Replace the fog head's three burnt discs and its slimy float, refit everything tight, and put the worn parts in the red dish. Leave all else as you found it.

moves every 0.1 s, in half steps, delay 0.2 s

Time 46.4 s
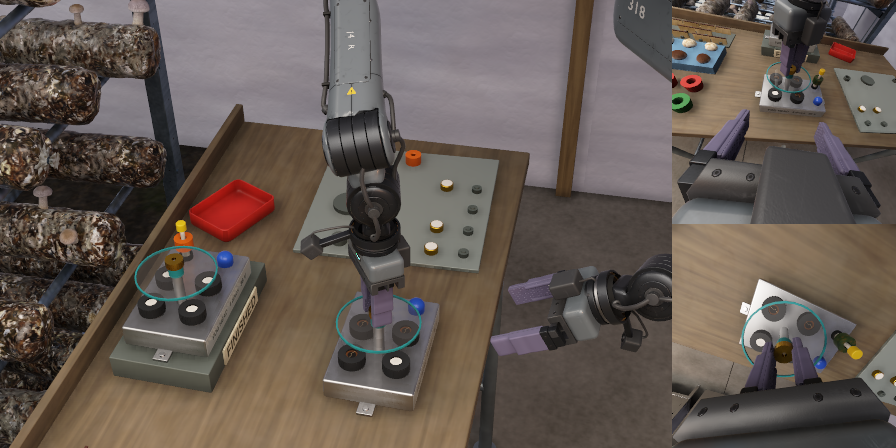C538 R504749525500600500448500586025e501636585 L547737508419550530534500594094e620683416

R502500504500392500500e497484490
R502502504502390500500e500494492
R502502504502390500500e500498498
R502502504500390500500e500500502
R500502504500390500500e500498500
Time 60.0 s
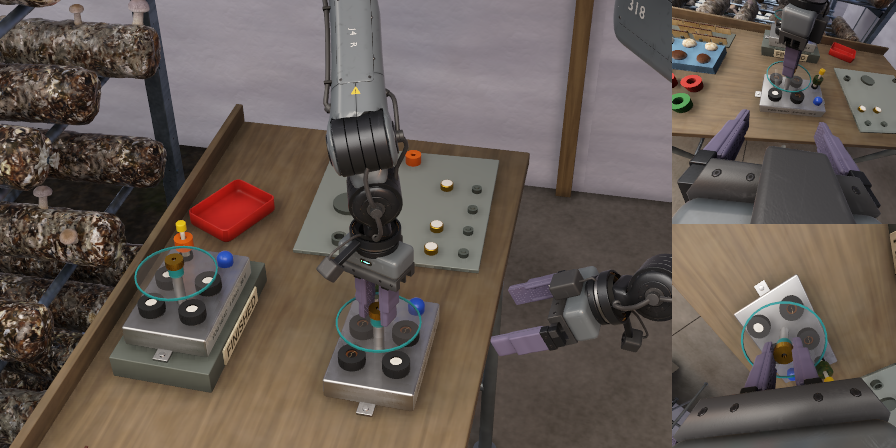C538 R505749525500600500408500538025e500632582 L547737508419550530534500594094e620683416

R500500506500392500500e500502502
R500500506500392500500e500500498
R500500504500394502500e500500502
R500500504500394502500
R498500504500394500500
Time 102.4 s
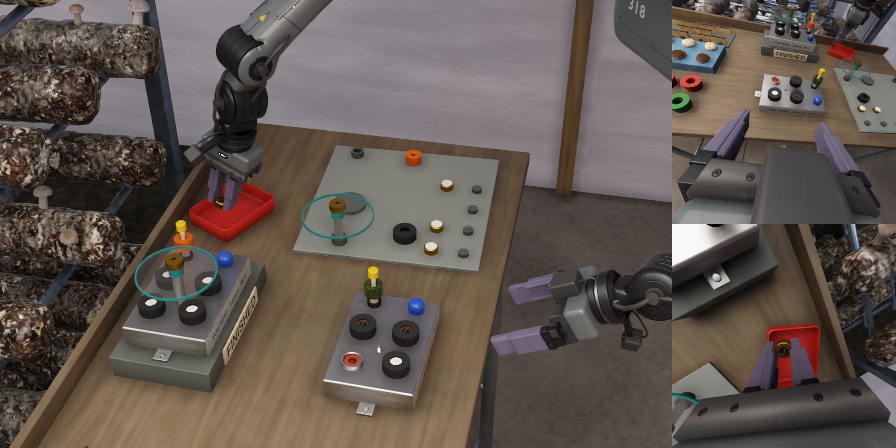C538 R438760611473596507420474554021e511646623 L547737508419550530534500594094e620683416

R498510500
R500506500
R502504500
hold
hold
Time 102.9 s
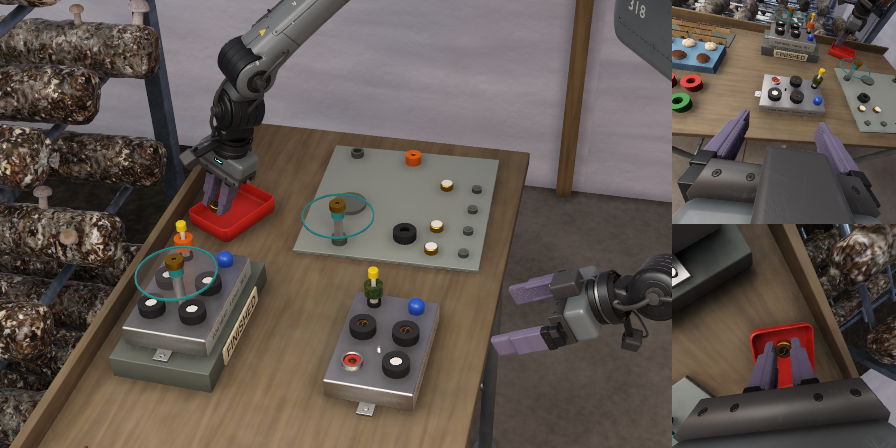C538 R436764613471596507422473557021e511648621 L547737508419550530534500594094e620683416

hold
R500512500
R502524502
R502534502
R500534502
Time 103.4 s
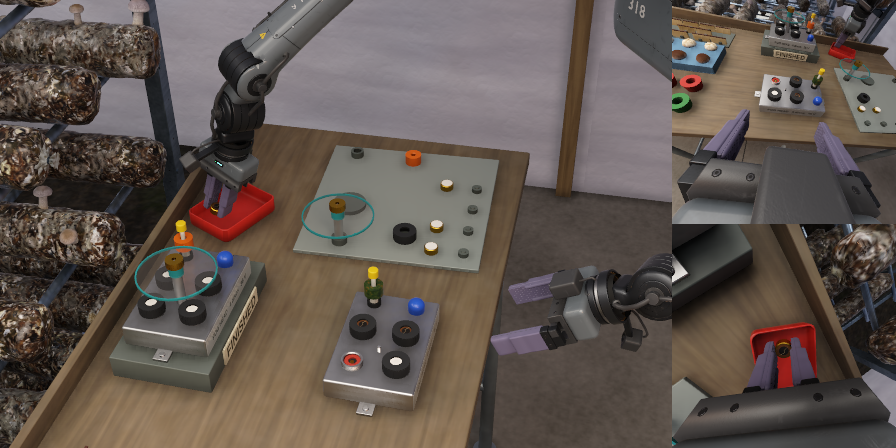C538 R436767613472596507422473557021e511650620 L547737508419550530534500594094e620683416

R502528500
R502516500
R500506500
hold
hold
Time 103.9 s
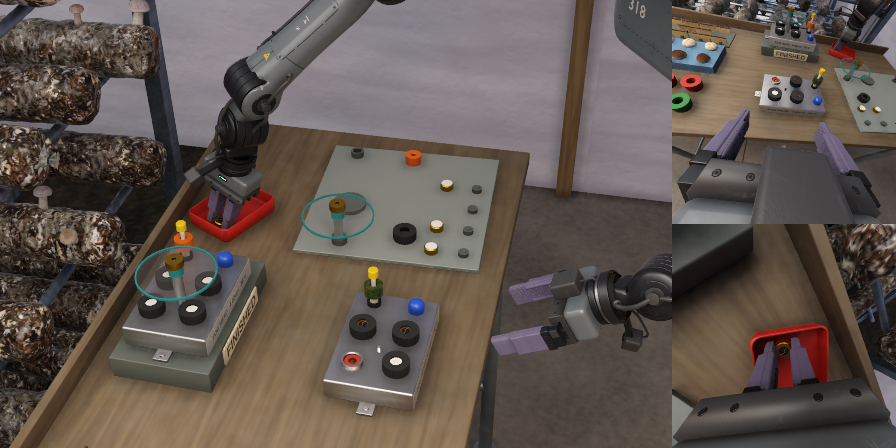C538 R437773614471596507422473557021e512655615 L547737508419550530534500594094e620683416

hold
R500500502500500500510
R500500502500500500508
hold
R500500500
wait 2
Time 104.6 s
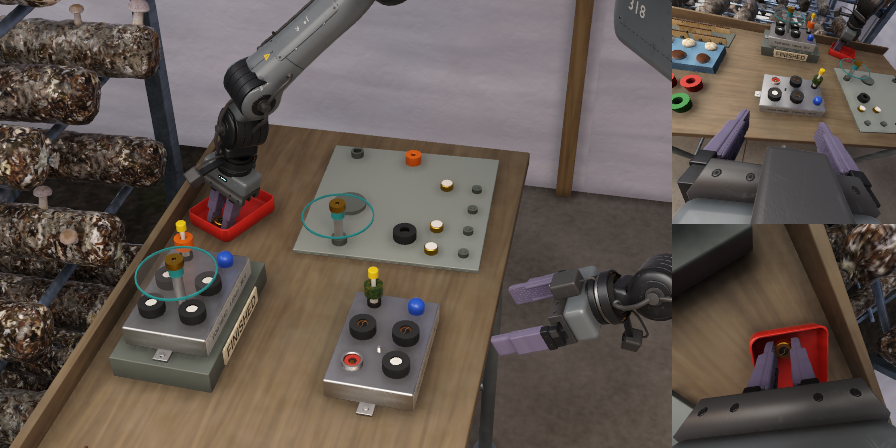C538 R437773614472596507422473556028e512655615 L547737508419550530534500594094e620683416

hold
hold
R500492500
R500484500
R498476500
R502468500500500500508
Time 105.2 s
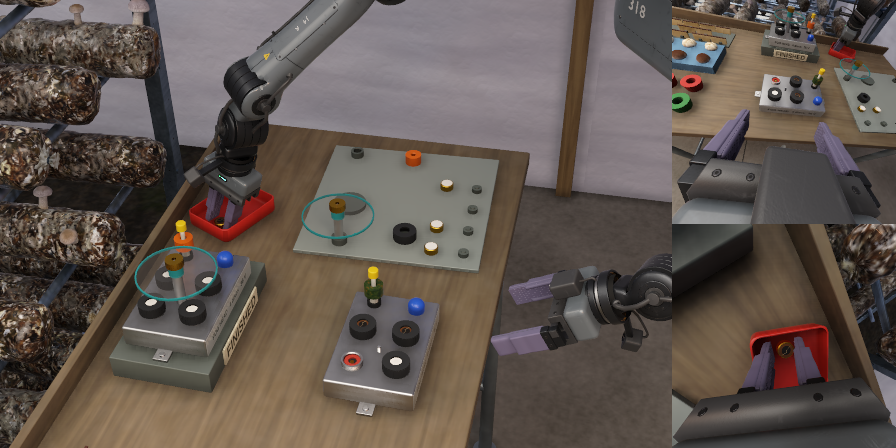C538 R437772614471596507422473556029e512654616 L547737508419550530534500594094e620683416

R514452497500498496500
R530440492500496492500
R553440485500496492500
R579448479500494492500
R595460476500494492500
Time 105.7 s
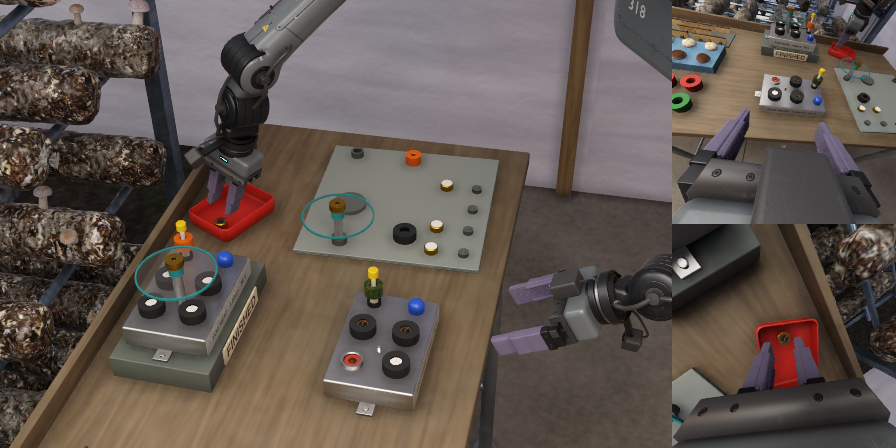C538 R441759612474596506420475555037e513642629 L547737508419550530534500594094e620683416

R599472474500496492500
R601482472499494490500
R603486472497494490500
R603490472498496492500
R603496474500496492500
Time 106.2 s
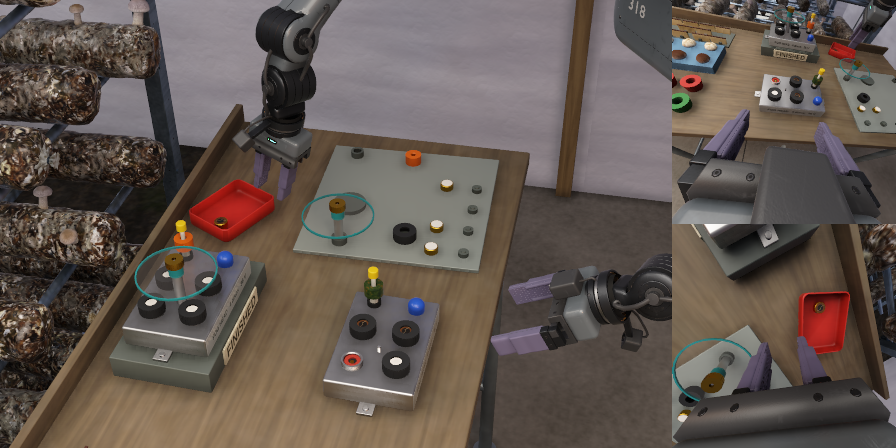C538 R467750606481598505416481551037e522634644 L547737508419550530534500594094e620683416

R603498472499494490500e517492519
R603500472499494490500e513492515
R603504472498494492500
R603510472498494492500
R603516474499494490500
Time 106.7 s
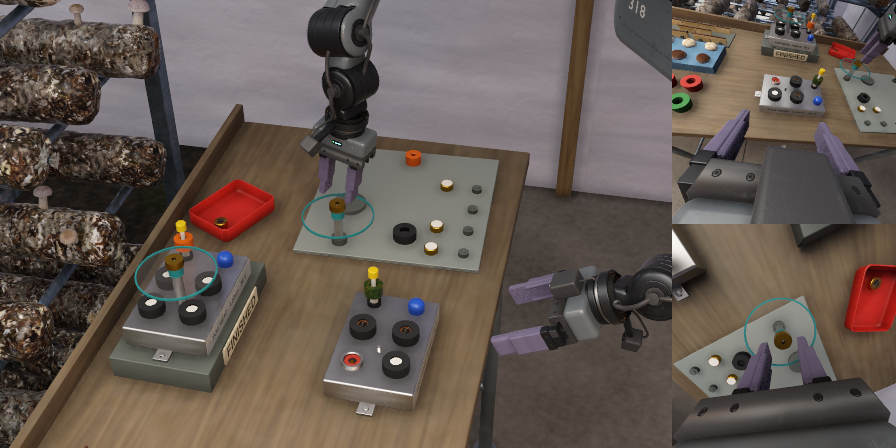C538 R496749598488599503412488547037e528633650 L547737508419550530534500594094e620683416

R597524474500494492500
R591540477498496492500
R583554479498496492500
R559564483498494492500
R533566490498494492500
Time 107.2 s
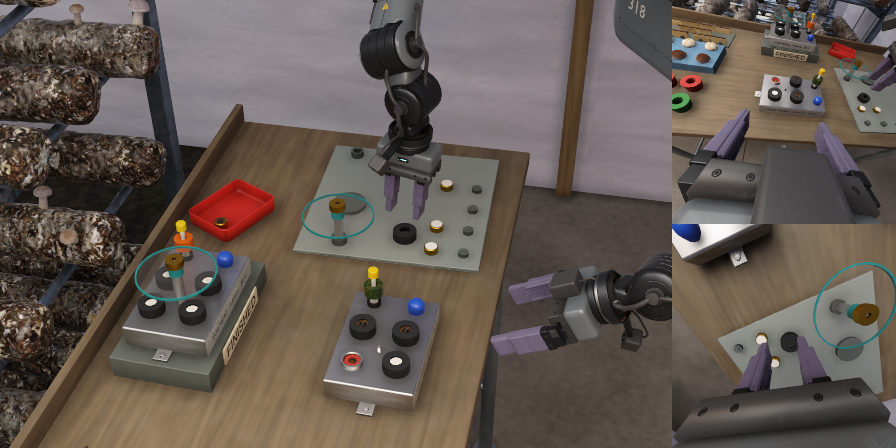C538 R523757592496600501410496542037e528640648 L547737508419550530534500594094e620683416

R514546497e487522477
R502522500e491508488
R498510500
R500506500
hold
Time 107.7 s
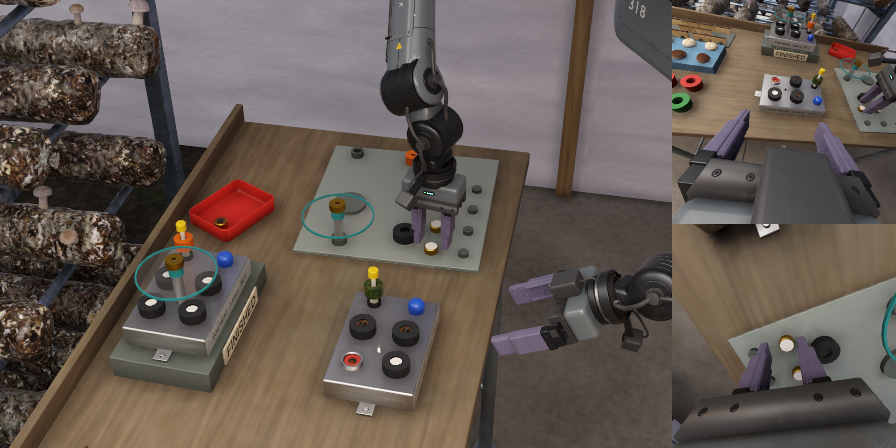C538 R529769590500600500408500540037e525646644 L547737508419550530534500594094e620683416

hold
hold
R498502504
R498504506
R500510504
R500514502
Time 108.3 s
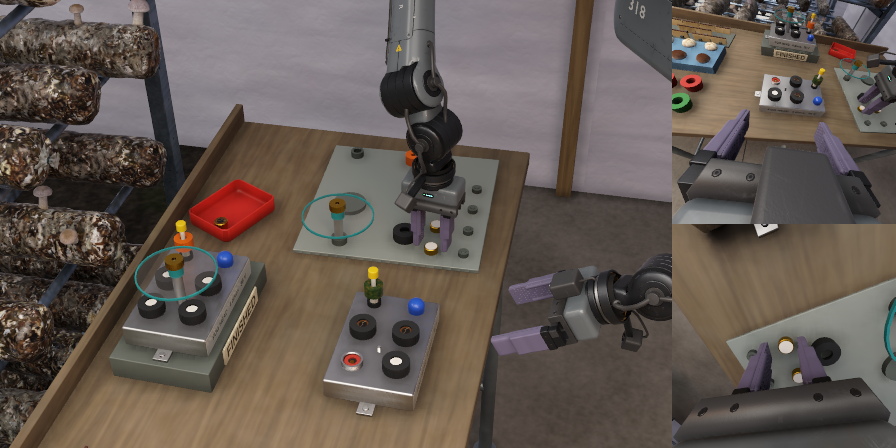C538 R529770590500600500408500540037e526646644 L547737508419550530534500594094e620683416

R500512500
R500508500
R500504500
R500502500
R500500500500500500462
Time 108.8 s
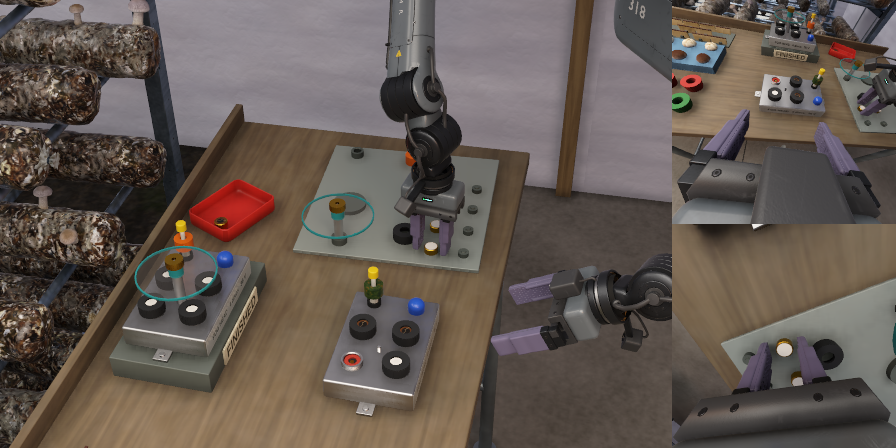C538 R529772590500600500408500540037e525647643 L547737508419550530534500594094e620683416

hold
hold
hold
hold
hold
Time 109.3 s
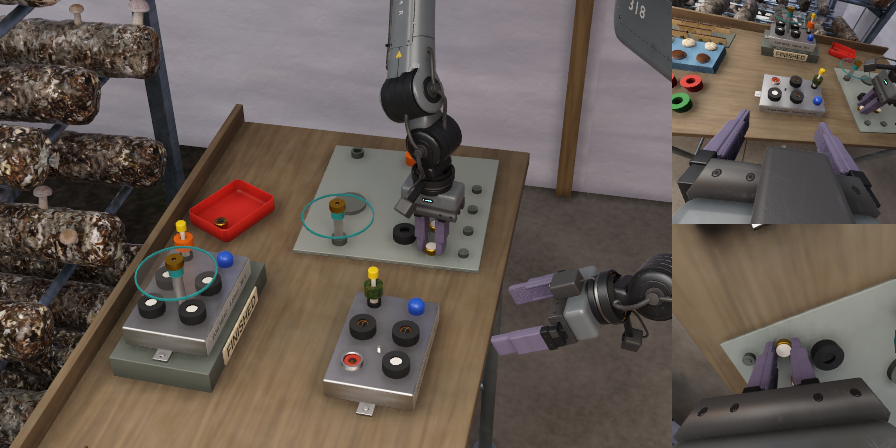C538 R529772590500600500408500539021e525647643 L547737508419550530534500594094e620683416

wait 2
R500490500
R498478498500498500500
R495460484500494500500
R494446464500490498500
R488444435500486498500
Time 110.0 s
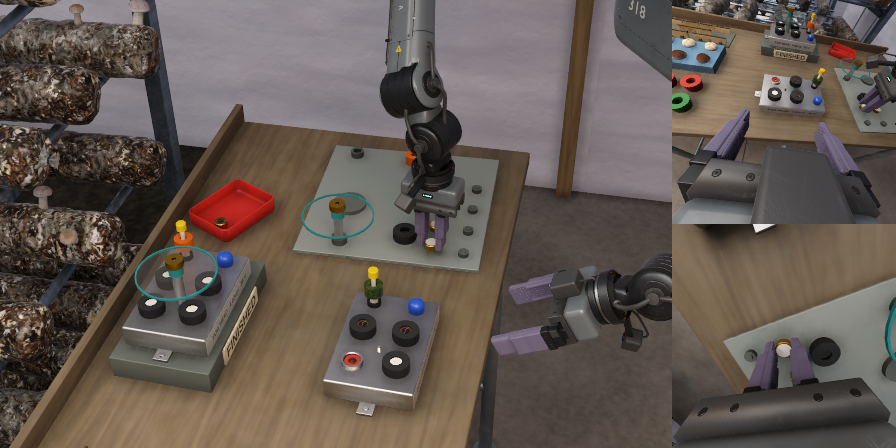C538 R529768589500600500407500538021e525645644 L547737508419550530534500594094e620683416

R485454413500486500500
R478464399500486500500
R474474397502486500500e443510409
R468480398502486500500e446508403
R464484398500486500500e456508404
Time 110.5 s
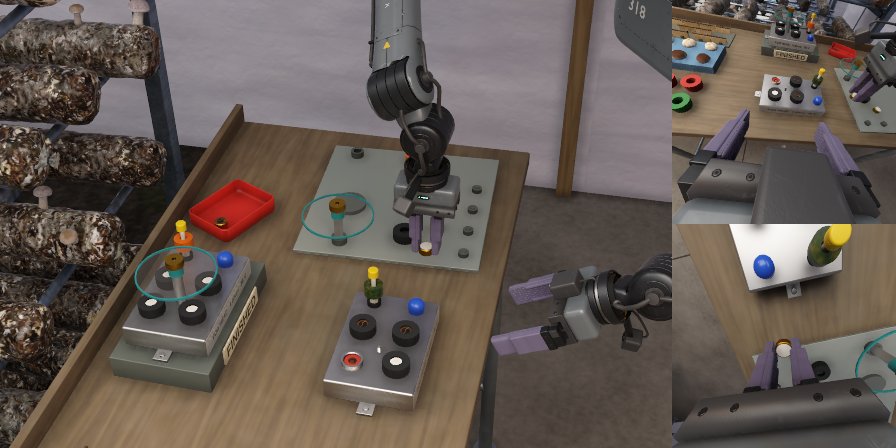C538 R524756566500600500403500525021e514646628 L547737508419550530534500594094e620683416

R456488402500488500500e465506410
R450490405500488500500e471500410
R443494407500486500500
R439498411500486500500
R435502414498486500500
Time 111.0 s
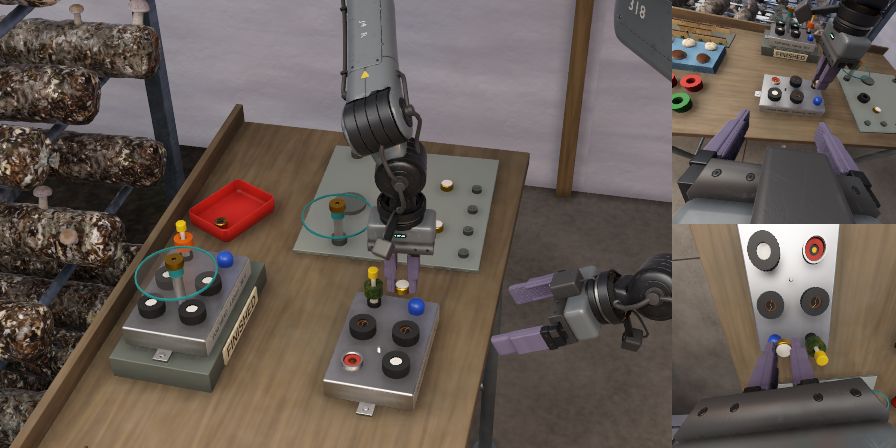C538 R511753539500600501401500512021e505647603 L547737508419550530534500594094e620683416

R433510420498486500500
R444526437500486502500
R459536454500488502500
R479534477
R494524494500498500500
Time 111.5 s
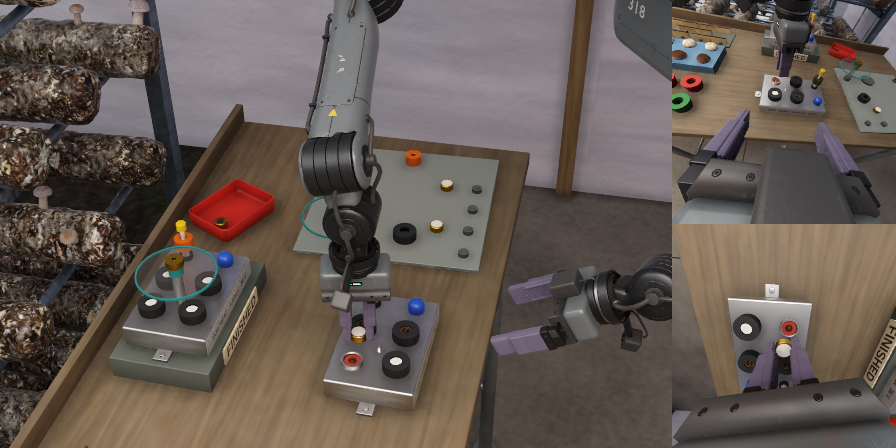C538 R496758520500600501400500500021e504649581 L547737508419550530534500594094e620683416

R498514502
R500508500
hold
hold
R500500502
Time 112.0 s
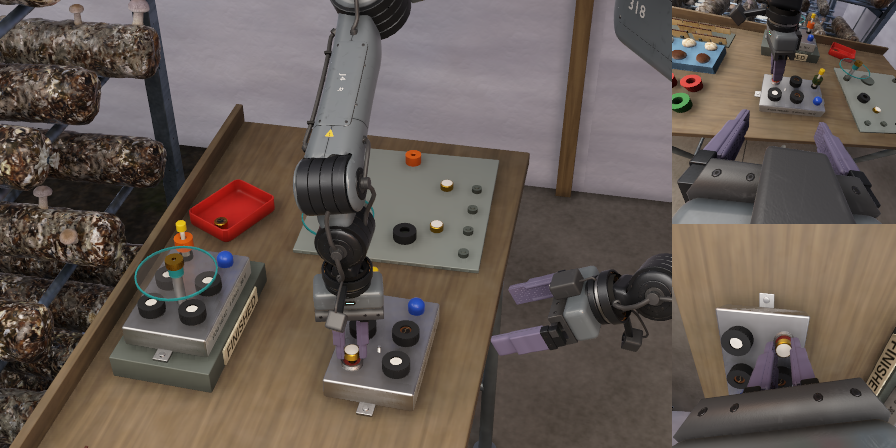C538 R495762519500600501400500499021e505651579 L547737508419550530534500594094e620683416

hold
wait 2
R500506500
R500512502
R500514500
R500512500
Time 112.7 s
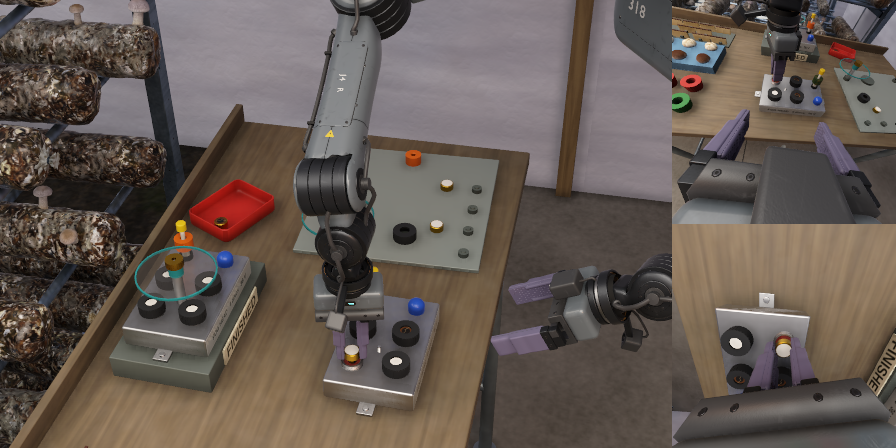C538 R495762519500600501400500499021e506652579 L547737508419550530534500594094e620683416

hold
hold
R500502500500500500513
hold
hold
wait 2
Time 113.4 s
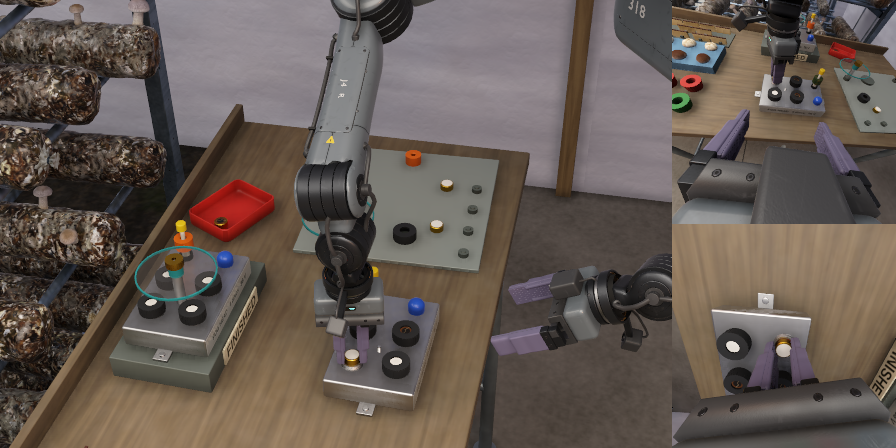C538 R495764519500600500400500499021e506652578 L547737508419550530534500594094e620683416

hold
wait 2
R500490500
R500476502500500500518
R509458510
R519444521
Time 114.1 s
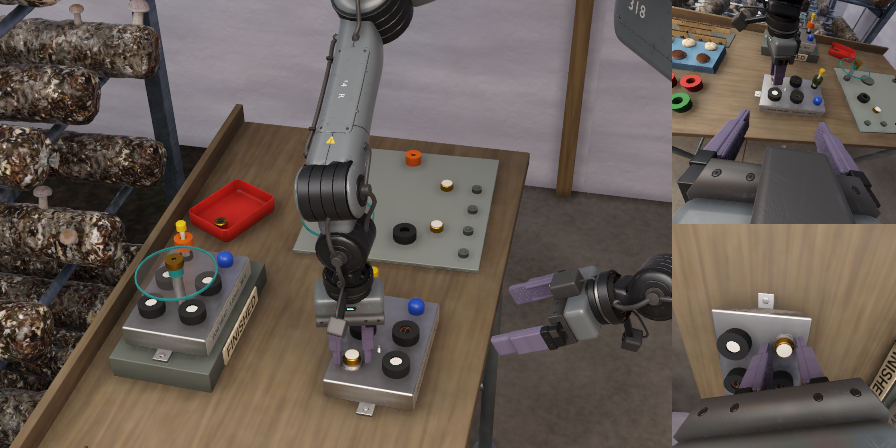C538 R495763519500600501400500499034e505651579 L547737508419550530534500594094e620683416

R538442540
R555452557
R564466568
R564476574
R561484581
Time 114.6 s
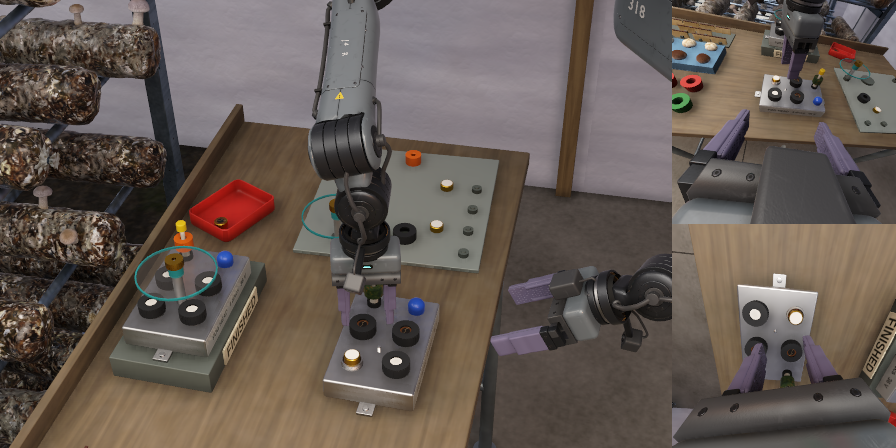C538 R504749529500600500400500499052e503644596 L547737508419550530534500594094e620683416

R557492585
R549496591
R539498594
R526502597e533480590
R516506599
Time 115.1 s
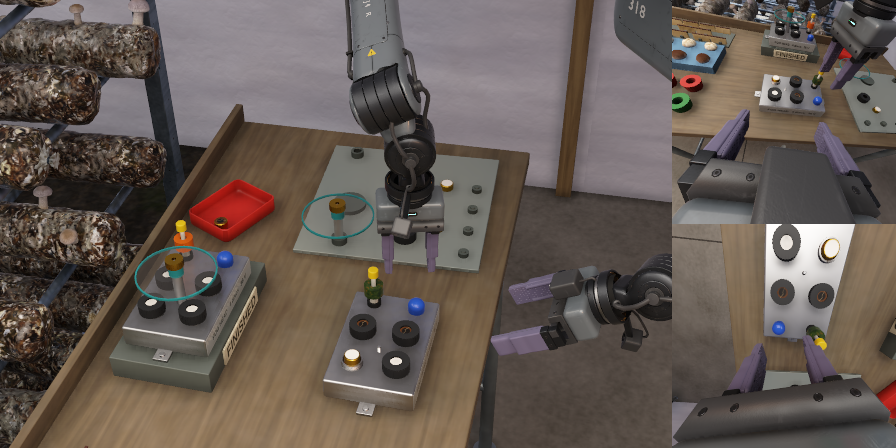C538 R519746553500600500400500499052e508642620 L547737508419550530534500594094e620683416

R506510600
R500516600
R492522599
R487530595
R483544587
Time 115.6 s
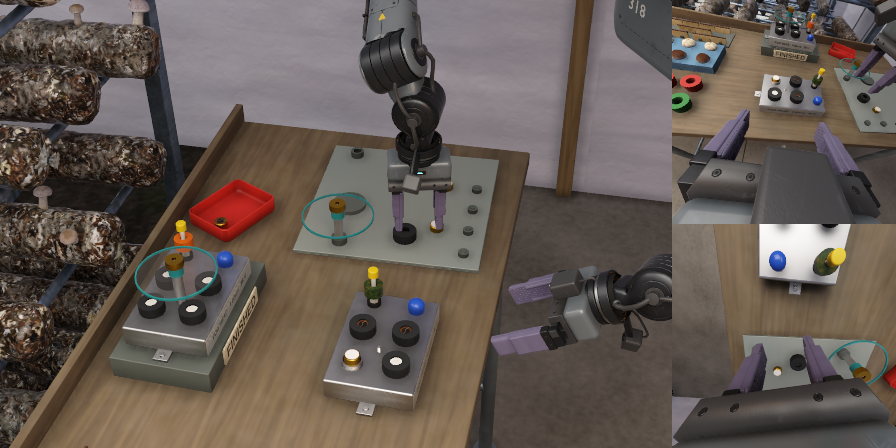C538 R522748580500600500400500499052e522636644 L547737508419550530534500594094e620683416

R484556575
R489564553
R494564530
R497546510e489516487
R498524502e491508490
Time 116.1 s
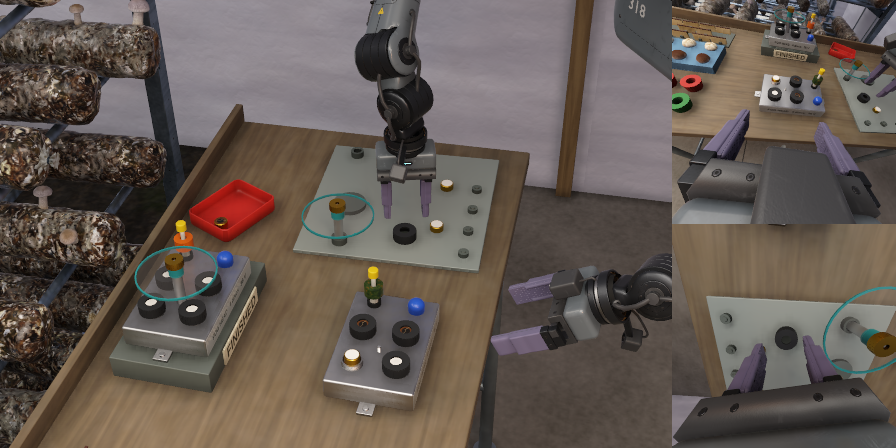C538 R518763600501600501400501499052e529639649 L547737508419550530534500594094e620683416

R498510500e494502494
hold
R500502498
hold
hold
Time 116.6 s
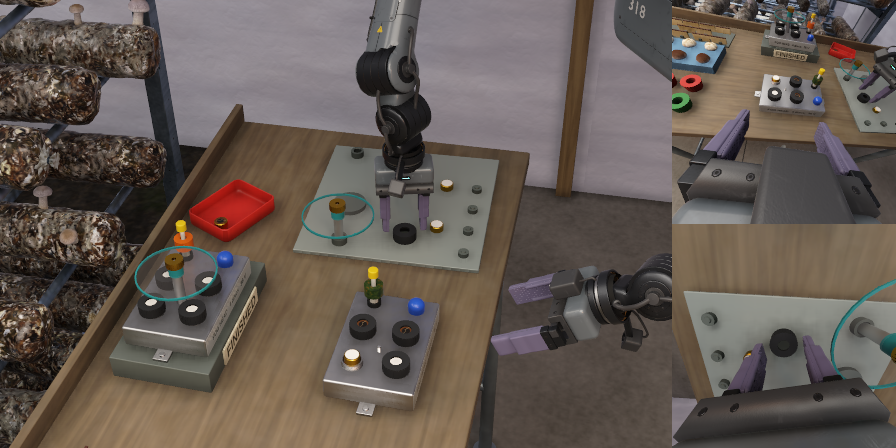C538 R518768601500600500400500499052e527640647 L547737508419550530534500594094e620683416

hold
R502512500
R502524500498498500500
R502524500
R500516500
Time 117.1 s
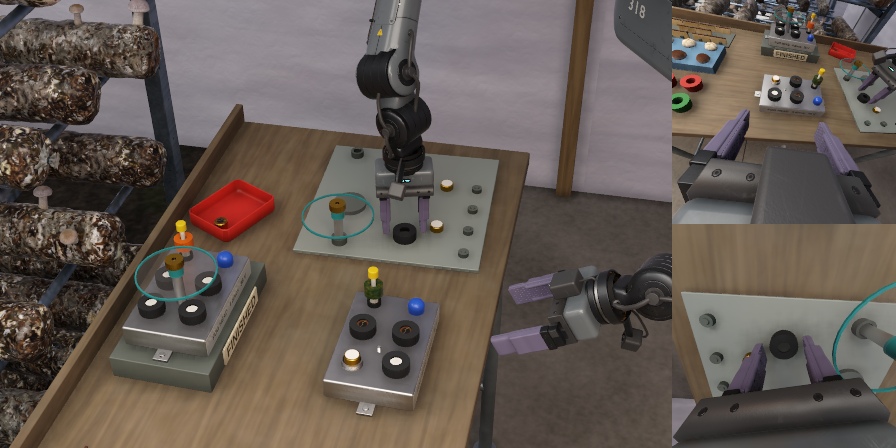C538 R518771600500600500400500498052e526641646 L547737508419550530534500594094e620683416

R498508500
hold
hold
R500500500500500502460
R500500500500500502460
R502500500500500500460
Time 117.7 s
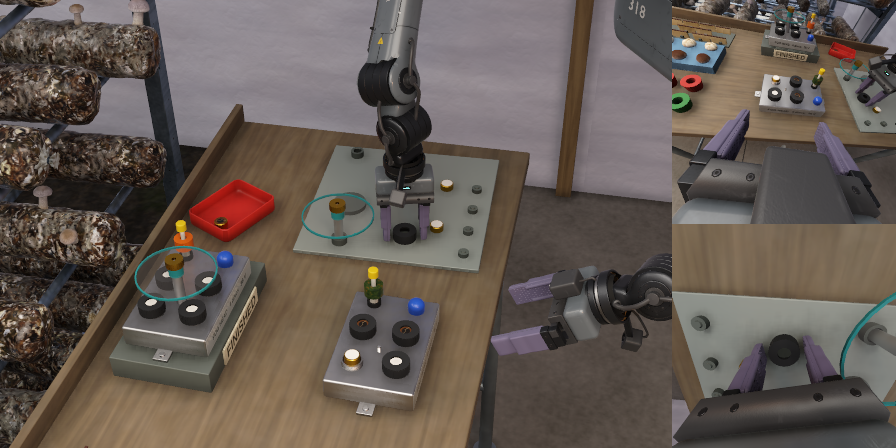C538 R518773600500600500400500498052e526643646 L547737508419550530534500594094e620683416

R500500500
R500500500500500500460
hold
hold
hold
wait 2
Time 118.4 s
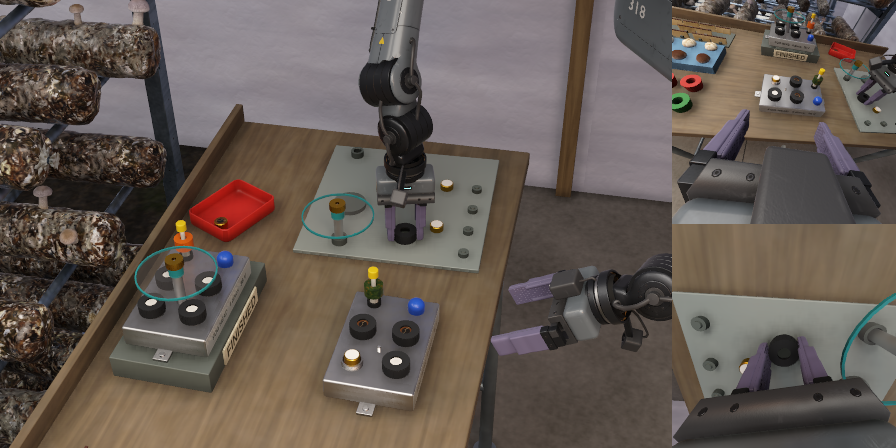C538 R518773600500600500400499498038e526643646 L547737508419550530534500594094e620683416

hold
R500490500
R500478496
R503460484500492500500
R508446463500486498500
R512446435502482500500
R517456413502482500500
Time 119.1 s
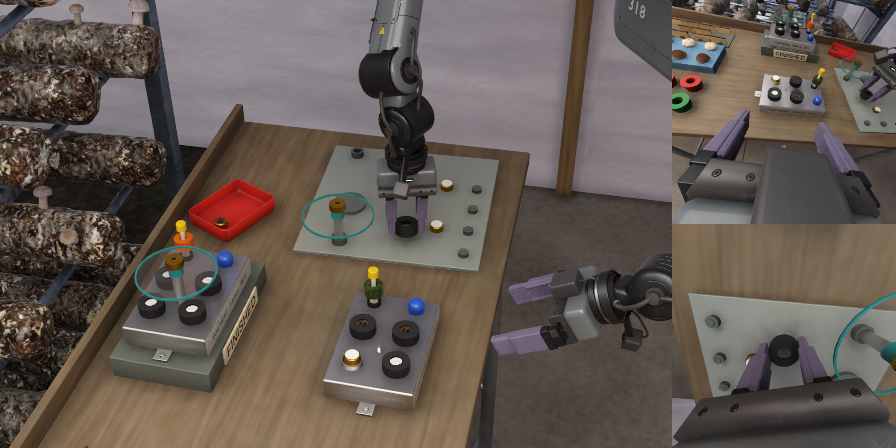C538 R519765596500600499400500493038e527639647 L547737508419550530534500594094e620683416

R516466401500482500500
R512474399500482500500
R504478398500482498500e445516413
R498482396500482498500e447512407
R484484397500482500500e454512404
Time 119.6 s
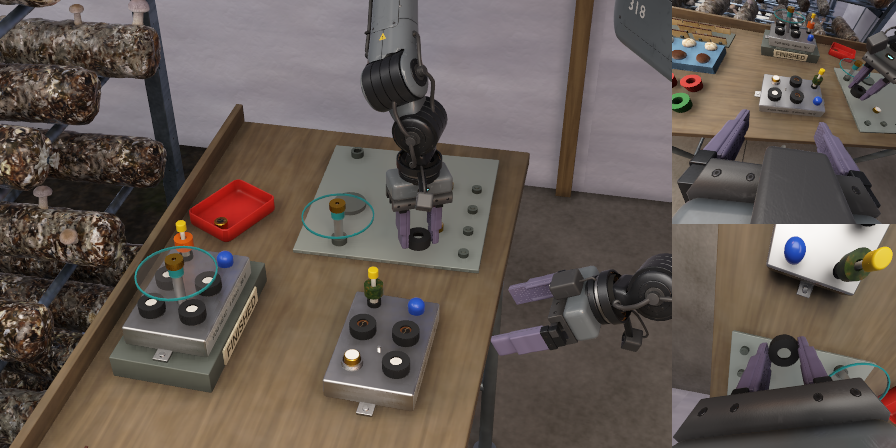C538 R523756570500600500403500475038e515643631 L547737508419550530534500594094e620683416

R476488399500482500500e460508404
R464490402500482500500
R455492406500482500500
R445494411500482500500
R437496415500482500500
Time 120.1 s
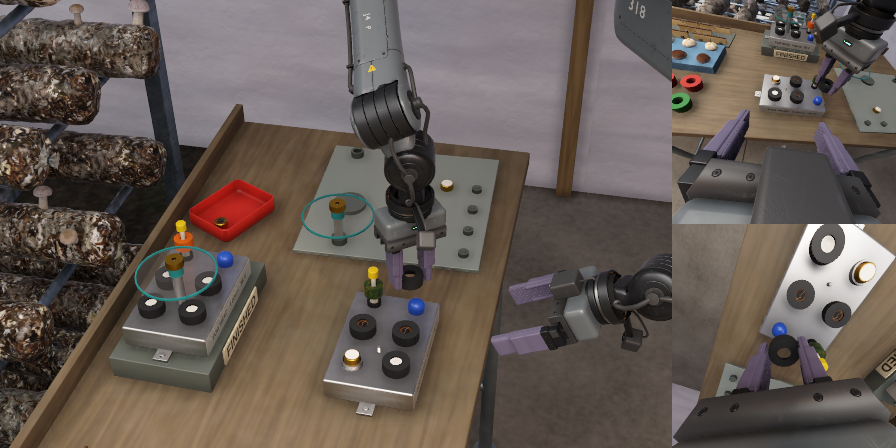C538 R515752543500600500409500459038e504644605 L547737508419550530534500594094e620683416

R431504420498482500500
R432512426498482502500
R443524441500482502500
R460532458500476500500
R479522479500448500500
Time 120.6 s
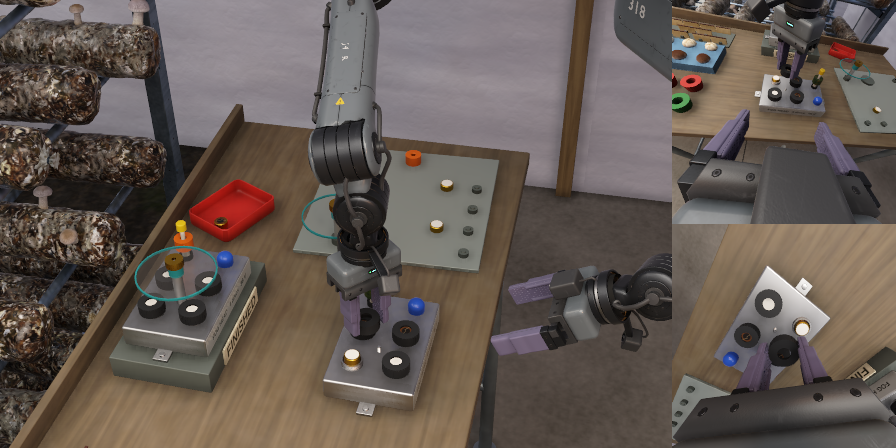C538 R497755522500600500417500444038e503645584 L547737508419550530534500594094e620683416

R494508494500426502500
R498508500498448500500
R500516502500482500500
R502514502500498500500
R502508500
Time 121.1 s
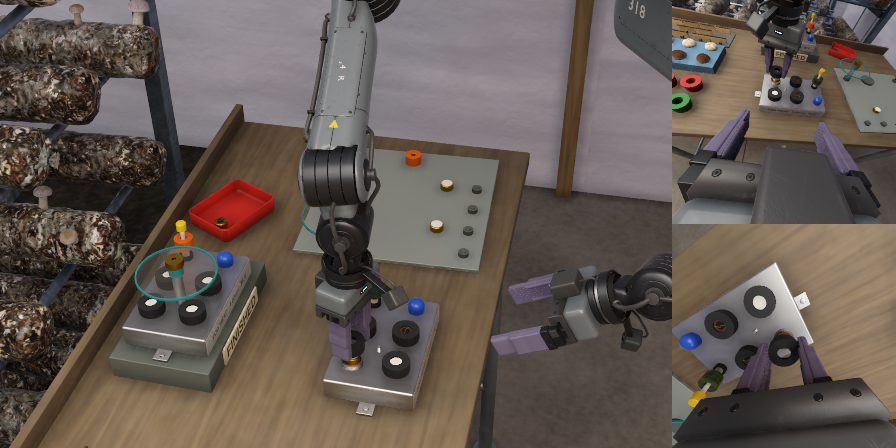C538 R495759519500600500447500415038e503644577 L547737508419550530534500594094e620683416

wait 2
R500500500
hold
R500502500
R500508498
R500516498
R500518500
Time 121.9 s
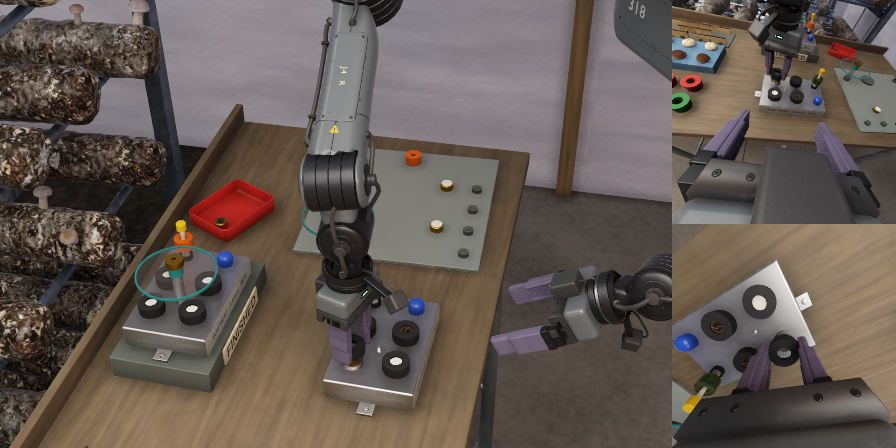C538 R495761519500600500447500415038e504646577 L547737508419550530534500594094e620683416

R500516500
hold
R500504500
hold
hold
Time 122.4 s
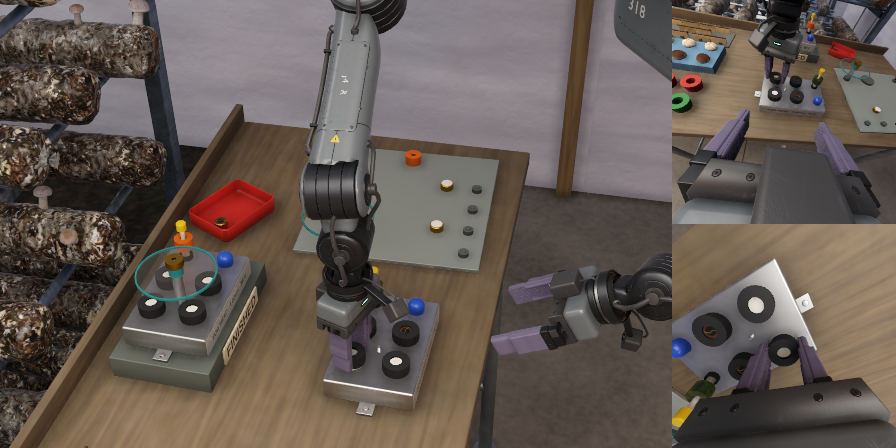C538 R495764519500600499447499415038e504647576 L547737508419550530534500594094e620683416

R500504500500544500500
R500504500500590500500
R500504500502608500500
R500504500500610500500
R500504500500610500500
R500504500500608498500
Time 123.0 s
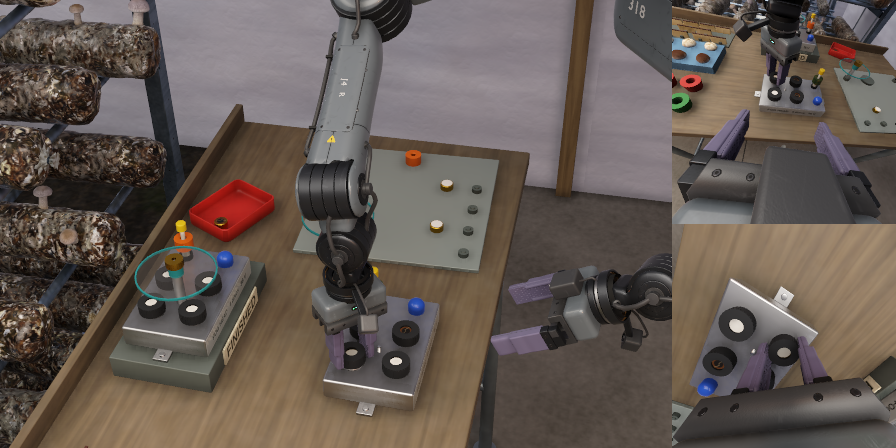C538 R495764519499600500404499473038e506653580 L547737508419550530534500594094e620683416

R500504500500608500500
R500504500500610500500
R500504500500610500500
R500504500500610500500
R500504500500610500500
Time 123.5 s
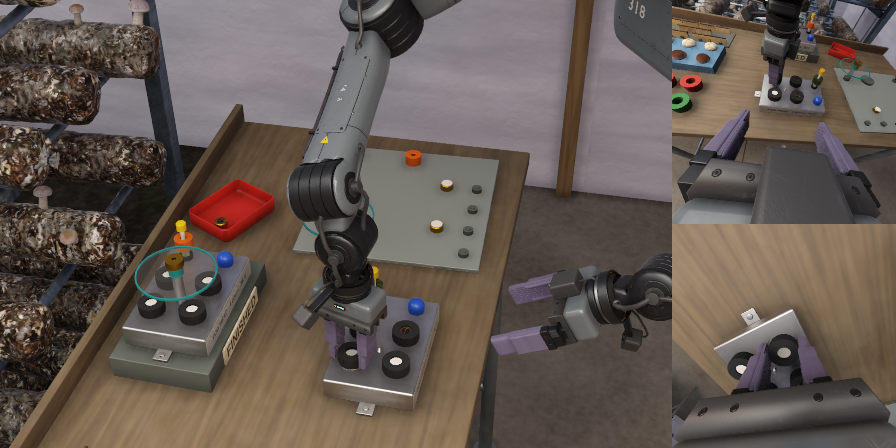C538 R495764519499600500427499568038e510661583 L547737508419550530534500594094e620683416

R500502500500610500500
R500502500498610500500
R500502500500608500500
R500502500500608500500
R500502500498610500500
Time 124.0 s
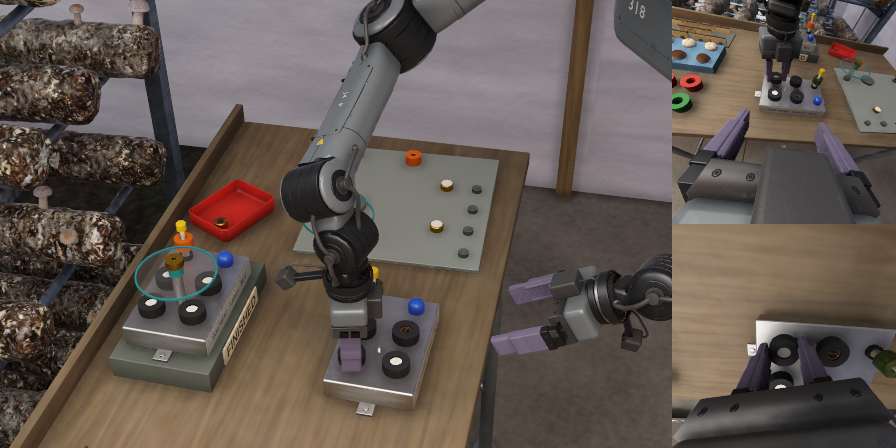C538 R495764519500600501520499598038e515669584 L547737508419550530534500594094e620683416

R500502500500610500500
R500502500500608500500
R500502500498610500500
R500502500500610500500
R500502500500608500500
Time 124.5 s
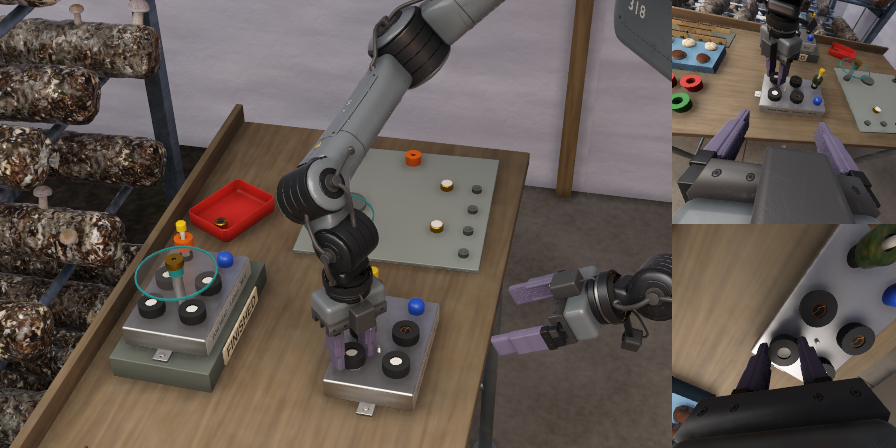C538 R495764519500600500594500533038e520675585 L547737508419550530534500594094e620683416

R500502500500608500500
R500502500500608500500
R500502500500610500500
R500502500500610500500
R500502500500608500500
